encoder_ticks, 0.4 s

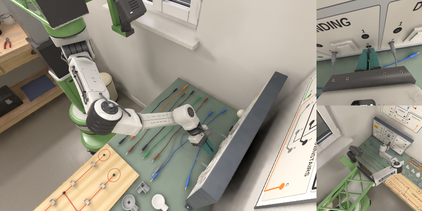R joints 26 90 -126 97 23 -56 -70, 1000 124 954, 76 -1 -65, -1 -100 1, 10. Torso joints 473. Base. Camera 994 -226 1691, -39 43 -81, 76 65 -2
2349,3067,613,3153,2309,1408,1255,10,473,0,0,2048

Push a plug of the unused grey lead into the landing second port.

2337,3058,618,3105,2312,1438,1244,0,472,0,0,2048
